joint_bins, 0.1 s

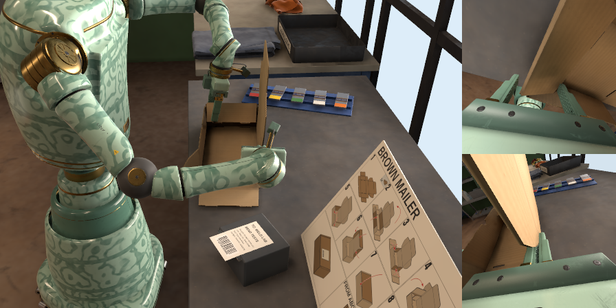R joints 50 26 -33 68 135 -95 -51, 556 -105 74, -5 93 -36, 100 4 -3, 3. L joints 95 36 -100 112 121 -94 118, 399 117 67, -18 -6 -98, 25 -97 1, 79. Torso joints 279. Base. Camera 555 -1218 794, -6 83 -55, 100 7 0

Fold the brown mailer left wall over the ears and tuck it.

128 128 128 128 128 128 128 1 127 125 129 121 134 123 113 147 128 128 128 128
